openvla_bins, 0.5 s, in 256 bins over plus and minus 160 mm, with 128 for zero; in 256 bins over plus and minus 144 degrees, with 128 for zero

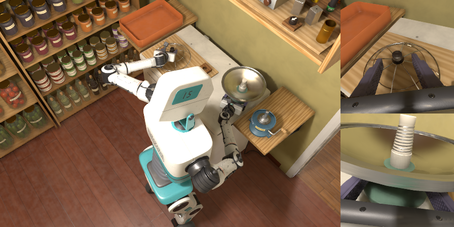R 435 -129 1900, 50 -61 61, 86 42 -29, 110. L 1 -407 1977, 24 -40 89, 96 22 -16, 66. Base. Camera 1582, -2 -53 -85

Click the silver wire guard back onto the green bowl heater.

128 128 128 128 128 128 219 131 123 138 128 128 128 131 128 128 128
